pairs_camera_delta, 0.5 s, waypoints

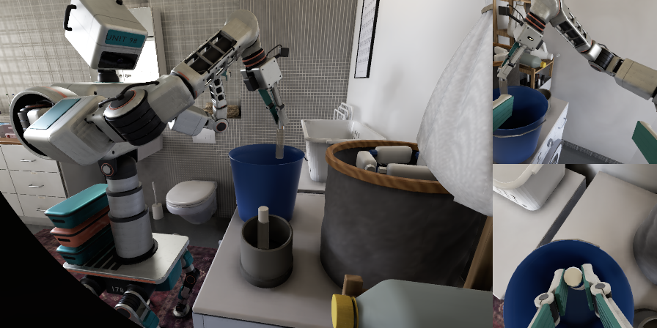R 105 -140 759, 43 74 52, 53 26 -81, 20. L -154 -343 989, 7 55 -83, -100 5 -6, 144. Camera 445, -1 -95 -32

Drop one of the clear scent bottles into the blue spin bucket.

R: position x=+5 y=+113 z=+57 rotation rx=+0.1 ry=+3.0 rz=+1.1 grip=-20 | L: position x=+0 y=+0 z=+0 rotation rx=+0.0 ry=+0.0 rz=+0.0
